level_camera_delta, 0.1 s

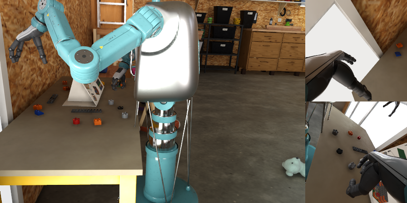R -184 432 1526, 0 100 0, -57 0 -82, 26, tips 17 18 107, 17 75 108, 7 44 74. L -467 182 1015, 0 100 0, 100 0 -9, 96, tips 15 12 123, 21 -106 124, 4 -106 125. Base. Camera 1223, 1 31 95, 100 -5 0

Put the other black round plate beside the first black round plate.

R511501445500485500501t500500501i500500500m500500500 L500500500 B500500500
